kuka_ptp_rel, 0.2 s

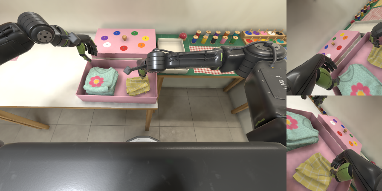R joints 80 24 -98 108 41 -68 76, 469 6 71, -1 1 -100, 94 33 -1, 7, tips 15 37 124, 21 59 125, 4 60 125, -13 61 122, -28 63 110. L joints 83 65 -83 109 73 -55 30, 510 247 168, 0 -7 -100, -94 34 -2, 27, tips 15 -26 124, 21 -68 126, 4 -68 125, -13 -68 122, -28 -71 109. Torso joints 396. Base. Head 0 62. Camera 88 1 566, 47 0 -88, 0 -100 0

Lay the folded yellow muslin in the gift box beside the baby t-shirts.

R: PTP_REL {A1 -1.60, A2 -0.45, A3 -0.22, A4 -0.63, A5 -2.01, A6 -1.01, A7 2.45}
R: GRIP(11.5)
L: PTP_REL {A1 0.06, A2 -0.14, A3 0.11, A4 0.76, A5 -2.82, A6 -2.05, A7 6.01}
